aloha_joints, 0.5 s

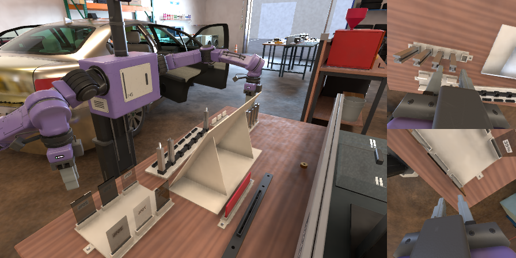R joints 142 118 58 122 -38 -152 17, 320 -500 149, 0 0 -100, 81 -58 0, 30. L joints 105 47 72 77 -46 -105 55, 592 310 152, 0 0 -100, -9 -100 0, 40. Torso joints 790. Base. Camera 837 -738 537, -43 78 -45, 88 48 -1
[1.840, 0.820, 1.265, 1.337, -0.794, -1.829, 0.967, 0.42, 2.472, 2.059, 1.009, 2.124, -0.661, -2.652, 0.296, 0.32, 0.790, 0.000, 0.000, 0.000]

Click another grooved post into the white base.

[1.803, 0.822, 1.250, 1.356, -0.844, -1.759, 0.951, 0.42, 2.472, 2.058, 1.008, 2.124, -0.661, -2.651, 0.296, 0.32, 0.790, 0.000, 0.000, 0.000]
